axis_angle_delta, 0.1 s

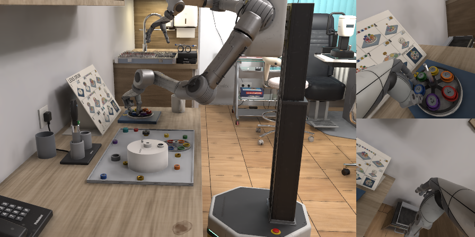R 634 -297 379, 0 0 -100, 100 -8 0, 104, tips 9 -10 133, 25 112 135, 7 113 135, -11 113 131. L 672 77 52, -6 -17 -98, -93 36 0, 16, tips 15 -28 134, 16 -72 136, 7 -49 68, -11 -47 60. Base. Camera 118 1794 574, 18 -94 -30, -98 -19 1

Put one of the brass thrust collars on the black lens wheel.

right position: 0.0 0.0 0.0; rotation: -1.00 -0.01 -0.01 0.1
left gripper: 1.9; thumb: -0.1 0.3 0.0; index: 0.0 -0.3 0.0; middle: 0.0 0.2 0.8; ring: 0.0 0.3 0.7
